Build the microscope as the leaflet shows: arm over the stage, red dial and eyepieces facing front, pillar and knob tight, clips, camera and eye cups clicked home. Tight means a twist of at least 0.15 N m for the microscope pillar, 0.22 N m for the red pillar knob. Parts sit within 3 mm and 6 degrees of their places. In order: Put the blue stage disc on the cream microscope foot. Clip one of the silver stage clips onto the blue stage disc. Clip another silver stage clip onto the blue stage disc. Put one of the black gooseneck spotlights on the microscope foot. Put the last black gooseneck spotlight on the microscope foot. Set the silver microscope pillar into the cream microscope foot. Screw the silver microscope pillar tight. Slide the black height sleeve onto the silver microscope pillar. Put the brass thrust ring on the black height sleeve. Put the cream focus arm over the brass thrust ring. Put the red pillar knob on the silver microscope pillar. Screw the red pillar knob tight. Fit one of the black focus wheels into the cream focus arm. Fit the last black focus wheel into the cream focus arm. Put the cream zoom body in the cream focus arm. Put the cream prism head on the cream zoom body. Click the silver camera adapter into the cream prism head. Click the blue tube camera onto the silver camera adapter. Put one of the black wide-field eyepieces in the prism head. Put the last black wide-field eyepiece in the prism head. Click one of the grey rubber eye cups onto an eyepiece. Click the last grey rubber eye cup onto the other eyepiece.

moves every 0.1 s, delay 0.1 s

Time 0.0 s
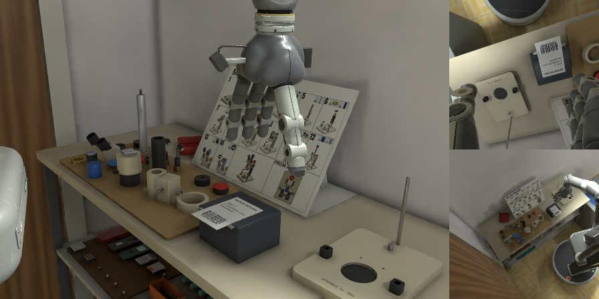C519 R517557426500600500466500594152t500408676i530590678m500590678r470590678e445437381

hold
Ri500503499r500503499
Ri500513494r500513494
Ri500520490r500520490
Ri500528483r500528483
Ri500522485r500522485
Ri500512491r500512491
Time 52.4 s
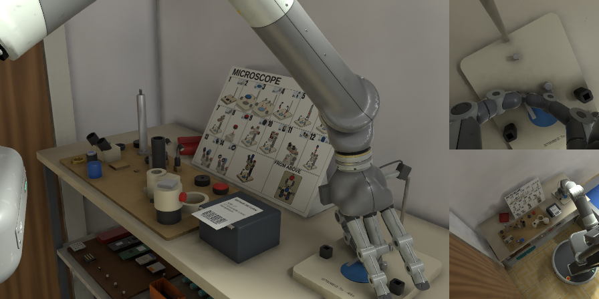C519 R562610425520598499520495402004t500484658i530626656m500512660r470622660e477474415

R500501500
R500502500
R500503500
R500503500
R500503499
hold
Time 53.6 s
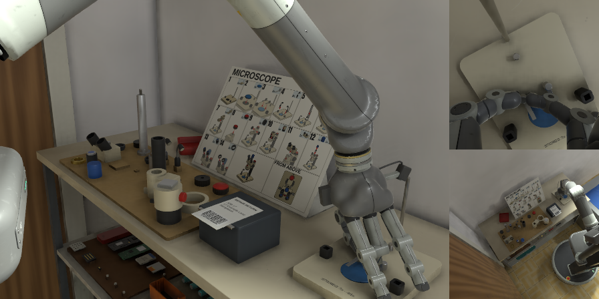C519 R562610425520598499520495402007t500483658i530626656m500513660r470621660e477474415

R500502500t500492500m500509500
Rt500486501i500499501m500512500r500503497
Rt500486502r500502498
Rt500487502r500505495
Rr500505496
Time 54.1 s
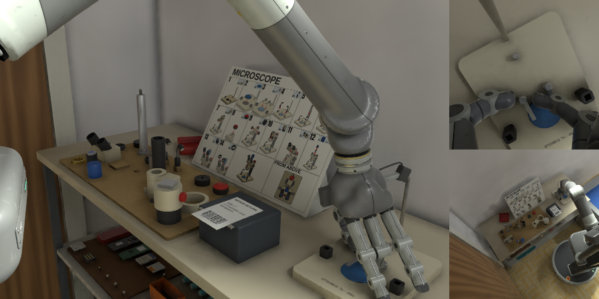C519 R562610425520598499520495402028t500473657i530625656m500524660r470620661e477475415

hold
Rr500505496
Rt500498502m500500501r500502498
Rt500499502
R499495501t500500502
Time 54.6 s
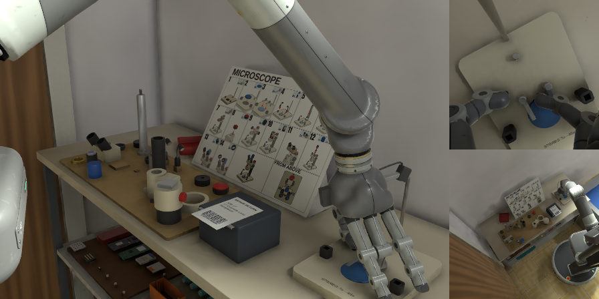C519 R562610425520598499520495402037t500466657i530625656m500526660r470625657e477475415

R499484501499499500500t500501502r500502498
R494478508499496500500t500504500
R482482520499491501500t500505499
R476490528498488502500
R476496529498488502500t500503499
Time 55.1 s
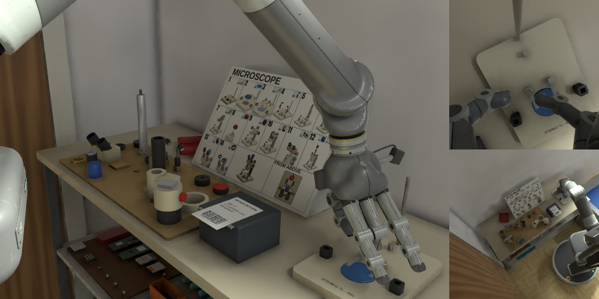C519 R558603429519598500527494404034t500469659i530625657m500526660r470623659e472469415

R480499524498489502500
R485500518499492501500
R490500511499495501500
R495500505
hold
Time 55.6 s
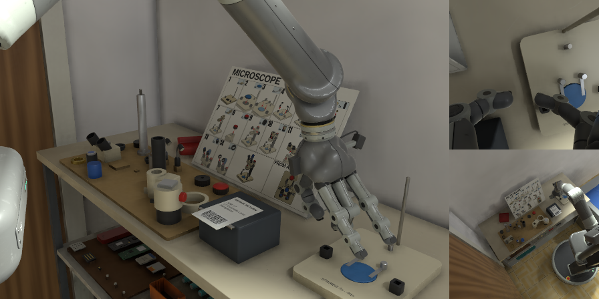C519 R548602441517599500543492410032t500471658i530625657m500526660r470623659e466467419

hold
hold
hold
Rt500498503m500502502
Rt500486512m500516512
Rt500463521m500539519
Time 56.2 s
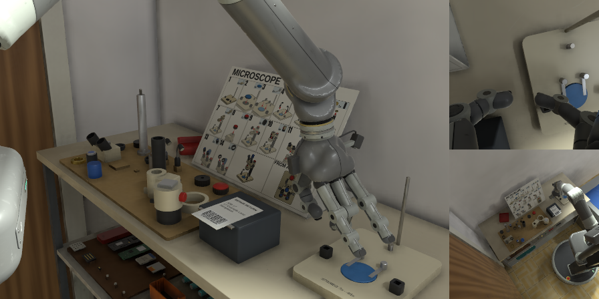C519 R548602441517599500543492410034t500470659i530625657m500528662r470623659e466467419

Rt500448517m500549516
Rt500454507m500542506
Rm500528498
Rt500484496m500515497
hold
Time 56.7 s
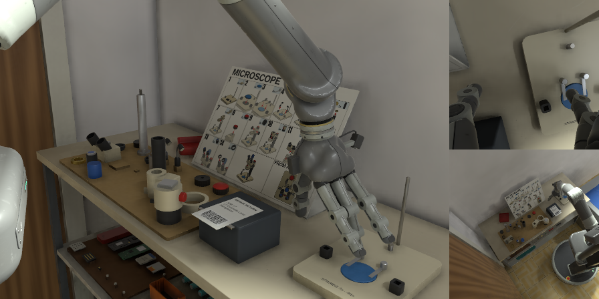C519 R548602441517599500543492410149t500414678i530625657m500586679r470623659e466467419

hold
R500485500500496500500t500506499m500491500r500502498
R500471500499491500500t500511499m500488500
R499464500497482501500t500512500m500488500
R497466504496474502500t500510500m500489500
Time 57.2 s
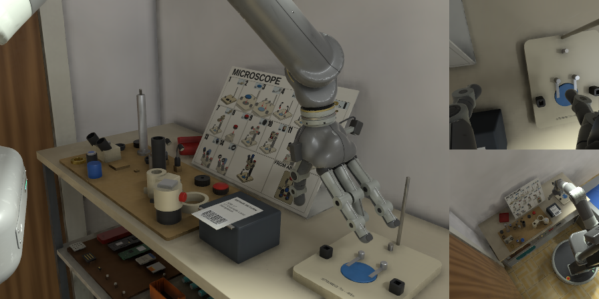C519 R548594441517599500553491415139t500417676i530625657m500580678r470622659e465464417

R491471512496470502500t500508500m500489500
R482478521496469502500t500506500m500489500
R472486532496470502500t500506500m500489500
R466493541496471502500t500506500m500489500
R463496544497471502500t500507499m500488500
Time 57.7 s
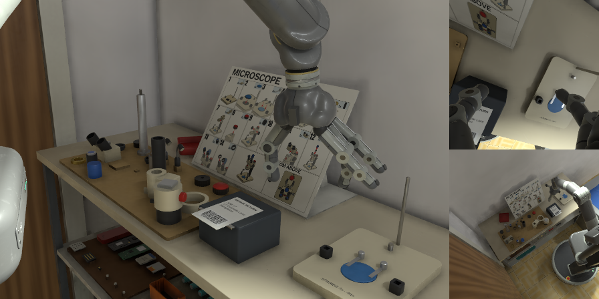C519 R538581453513599502590489459112t500428677i530625657m500564678r470622660e459456411

R462497544497471502500t500508499m500488500
R462498544498471502500t500508500m500488500
R462498545498471501500t500509500m500488500
R462498544498471501500t500509500m500488500
R462497544498471502500t500510500m500488500
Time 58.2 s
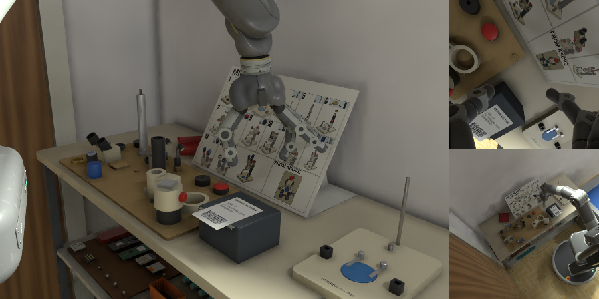C519 R517580478510600503598490515084t500439676i530625657m500546678r470622660e454456416

R462497544499471502500t500509500m500488500
R462497544499471501500t500509500m500488500
R462497544499471501500t500511500m500488500
R462497545499472501500t500512500m500494500
R462497545500471501500t500512500m500495500
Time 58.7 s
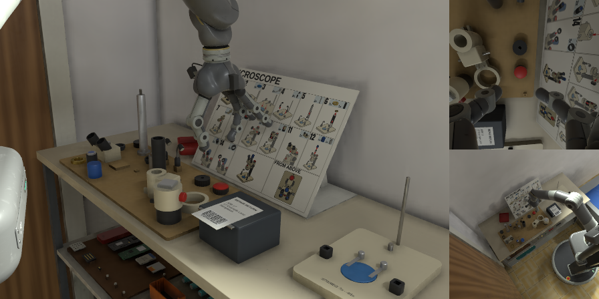C519 R496578502505600504575494566052t500452676i530625657m500528678r470622660e450460424

R462497544500471501500t500512500
R462498543500472500500t500513500
R464500542501472500500t500509500
R469507537501476500500t500507498i500497503m500488496r500501499
R476515529501481500500t500504500i500500501m500500499r500503497
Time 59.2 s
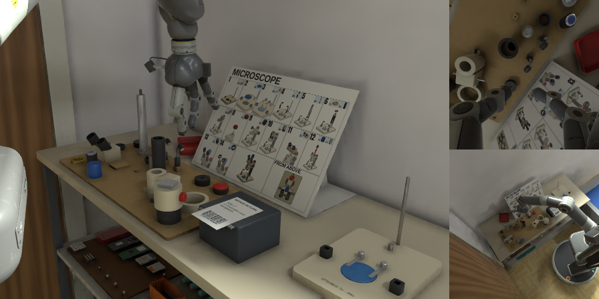C519 R475578527502600505529494596033t500469676i530625657m500525678r470622660e447469435

R485521517500489501500t500507498i500498502m500492497r500502498
R494521507501495500500t500502501i500501499m500506502r500505496
R499513502501499500500i500501499
Rr500503497
hold
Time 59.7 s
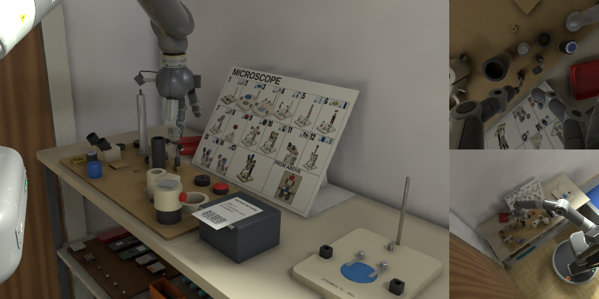C519 R469586533501600505515495599027t500473676i530623658m500523678r470624657e447478442

Ri500502498
R500501499
R499512499500502500500
R498525498500504500500
R498532499500503500500
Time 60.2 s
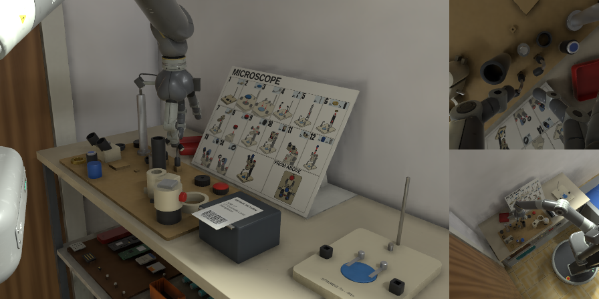C519 R469590533501600506517494598029t500472676i530623659m500525678r470624657e447479442

R499531499
R500525500
R500518499
R500509500
hold
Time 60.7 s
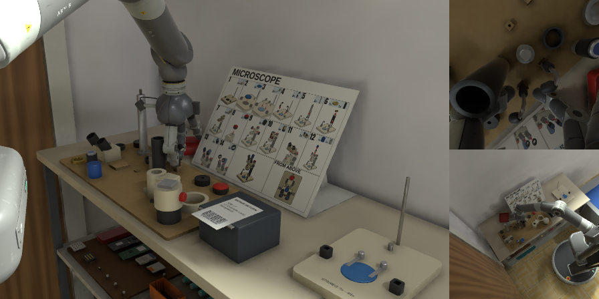C519 R469604533501600505519495598029t500472676i530623659m500525678r470624657e448486445

hold
Rt500505500i500502498m500496500
Rt500506500m500495500
Rt500506500m500495500
Rt500506500m500495500
Rt500506500m500495500
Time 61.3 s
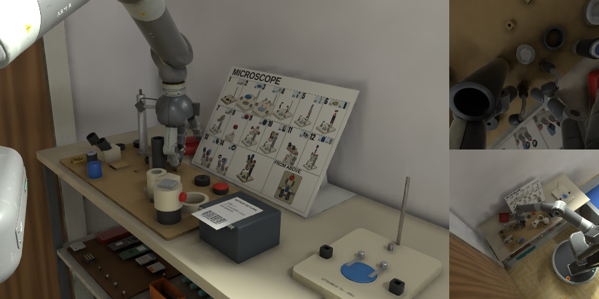C519 R469604533501600506519494598020t500477676i530622660m500520678r470624657e448486445

Rt500506500m500495500
Rt500501500m500495500
Rt500506498i500502498m500492497r500498501
Rt500511495i500498501m500484493r500493506
Rt500516493i500494505m500478490r500493506
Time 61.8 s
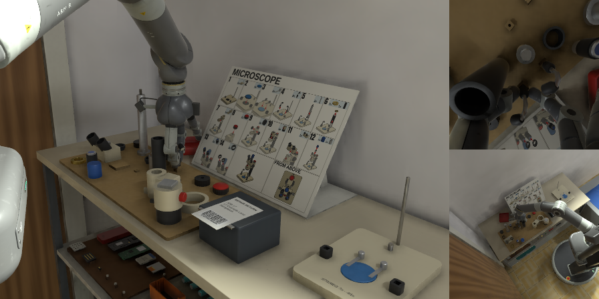C519 R469604533501600506519494598012t500481677i530622660m500516679r470624658e448486445

Ri500493506m500479490r500492506
Rt500516494i500494504m500478490r500492506
Ri500495504r500492506
Ri500495503r500492505
Ri500494504r500492505
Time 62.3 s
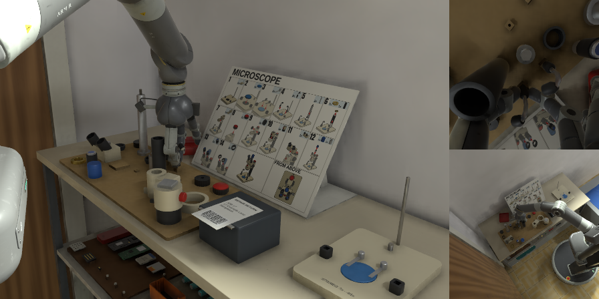C519 R469604533501600506519494598010t500483676i530611668m500515678r470612667e448486445

R500498500r500492505
R500488500i500495503r500492505
R501476499r500492504
R502462497
R505453493
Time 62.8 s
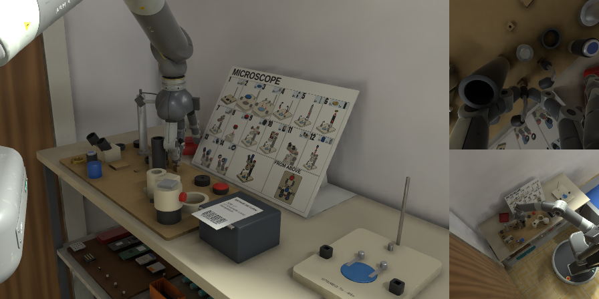C519 R469599533501600506519494598010t500483676i530604673m500516678r470600674e448483444

R515458479i500498501r500497501
R526472464
R533488456
R535500453i500498501
R535505453
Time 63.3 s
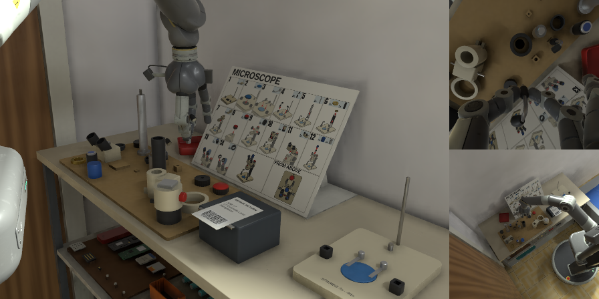C519 R479581519501600506519493598010t500483676i530602674m500516678r470595676e450467431

R535505452500499500500
R535504452
R535504452
R535505452499500500500
R535505452499499500500
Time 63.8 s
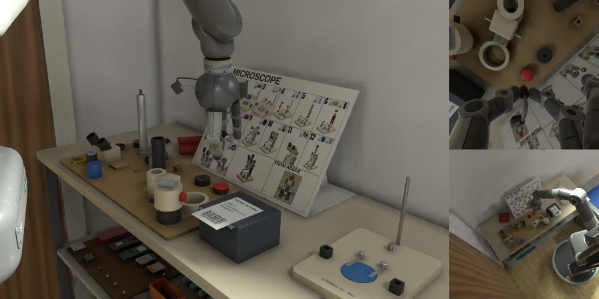C519 R498584493501600507517493598010t500483676i530600674m500516678r470595676e459459416

R535504453
R535505452
R535505452499500500500
R535505452
R535505453
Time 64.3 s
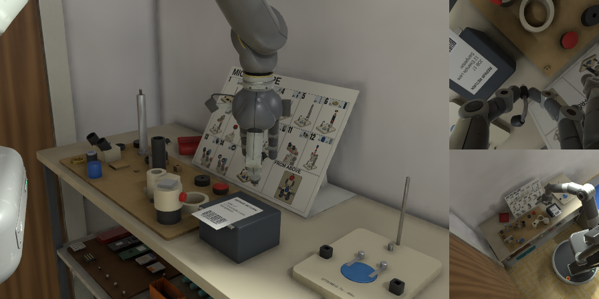C519 R518587466501600506516494598010t500483676i530600674m500516678r470595676e467456402

R536505453500499500500
R536505452
R534505453
R531506458
R526509465499499500500
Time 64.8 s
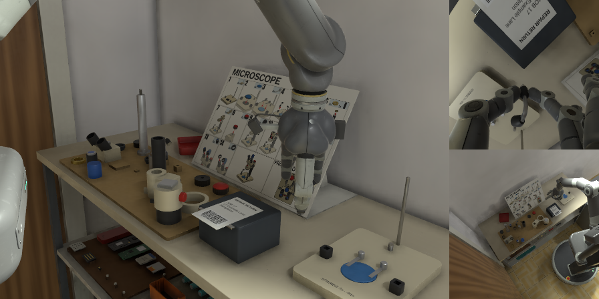C519 R537589439501600506515494599010t500483676i530600674m500516678r470595676e475458389

R518513475
R510515486
R504510494
hold
hold
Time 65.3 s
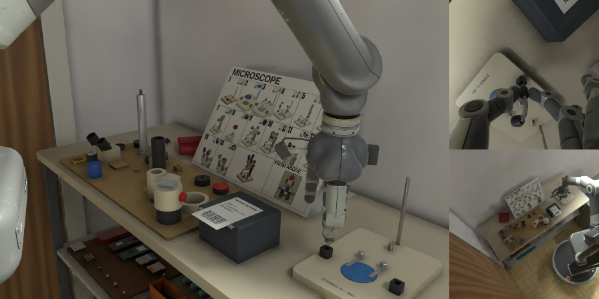C519 R546596427500600506514494599010t500483676i530600674m500516678r470595676e482462384

hold
R498502499501502499500
R497503498502504499500
R498503498502503499500
R499503499
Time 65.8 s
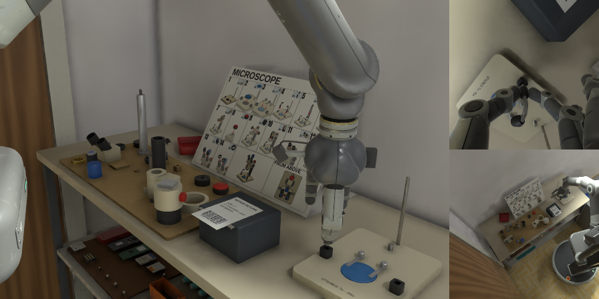C519 R545596427502600507518493598010t500483676i530600674m500516678r470595676e481461384

R499503500501501500500
R500501500
R500500499500500500500
R500500500
hold
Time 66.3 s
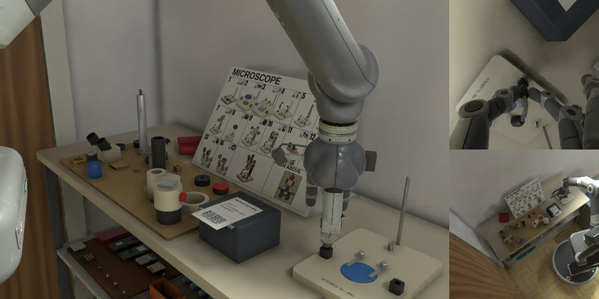C519 R545597427502600508519492598010t500483676i530600674m500516678r470595676e481461383

R500501500
R500503500
R499504500
R500504500
R500504500
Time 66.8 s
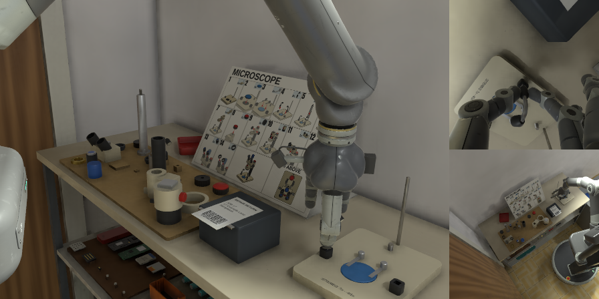C519 R545599427502600508519492598010t500483676i530600674m500516678r470595676e482462383

R500504500
R500504500
R500503500
R500503500
R500503500
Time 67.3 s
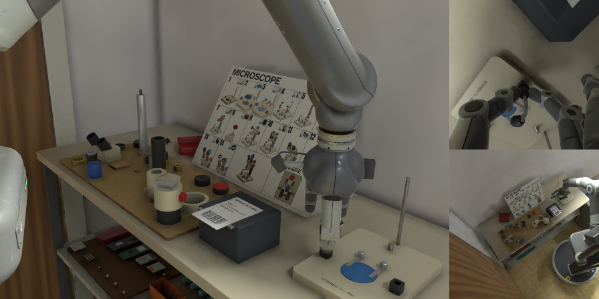C519 R545601427502600508519492598010t500483676i530600674m500516678r470595676e483463384

R500502500
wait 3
Rt500511496i500499500m500483493
Rt500504499m500494498
Rt500499500i500501500m500501500
Rt500498500i500501500m500502500
R500501500t500497500m500503500
Rt500496500m500503500
Rt500491500i500511493m500507500r500514493
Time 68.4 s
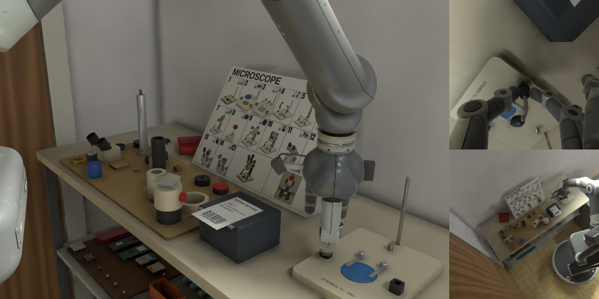C519 R545602427502600508519492598015t500480676i530601674m500518678r470595676e483464384

Rt500493500i500514491r500517491
Ri500514491r500517490
Ri500513490r500516489
R500497500i500510492r500513490
R500485500i500505496r500509492
